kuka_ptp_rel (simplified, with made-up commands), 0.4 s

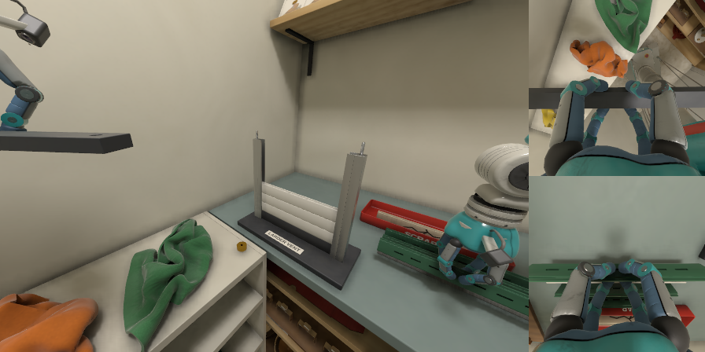R joints 79 83 -122 113 79 -40 56, 338 -436 63, 1 0 -100, 99 -14 1, 11, tips 0 -12 122, 12 0 122, 0 13 122, -13 0 122. L joints 86 65 -64 119 -76 94 9, 383 216 338, 0 -1 -100, 44 -90 1, 36, tips 0 25 122, 25 0 122, 0 -25 122, -24 0 122. Torso joints 508. Base. Head -12 21. Camera 168 -19 361, 91 -19 -36, -20 -98 0

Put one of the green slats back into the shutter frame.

R: PTP_REL {A1 12.70, A2 8.24, A3 1.34, A4 7.55, A5 9.01, A6 -12.16, A7 -4.46}
R: GRIP(0.0)
L: PTP_REL {A1 -0.27, A2 -0.10, A3 -0.19, A4 0.09, A5 -0.34, A6 -0.24, A7 0.04}
L: GRIP(21.7)
SET_torso({t1 2.7})
